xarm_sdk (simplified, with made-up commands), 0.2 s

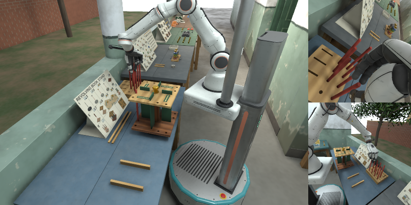R 652 141 244, 0 0 -100, 43 -90 0, 22, tips 21 45 176, 34 88 178, 9 88 178, -14 57 94, -30 55 84. Base. Camera -312 1052 816, 54 -64 -55, -77 -63 -1
arm.set_servo_cartesian([652.4, 141.3, 243.7, 179.9, 0.3, 25.2])
arm.set_gripper_position(138)
arm.move_thumb(21.2, 44.9, 176.3)
arm.move_index(33.6, 88.2, 178.1)
arm.move_middle(9.2, 88.4, 177.6)
arm.move_ring(-14.0, 57.2, 94.1)
arm.move_little(-30.2, 55.3, 84.3)
base.move(0.0, 0.0, 0.0)

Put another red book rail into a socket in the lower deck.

arm.set_servo_cartesian([652.3, 141.8, 243.1, 179.7, 0.1, 25.2])
arm.move_thumb(21.2, 44.2, 176.9)
arm.move_index(33.7, 88.5, 178.4)
arm.move_middle(9.2, 89.1, 178.4)
arm.move_ring(-14.1, 57.3, 94.0)
arm.move_little(-29.8, 55.3, 83.9)
base.move(0.1, -0.1, 0.0)
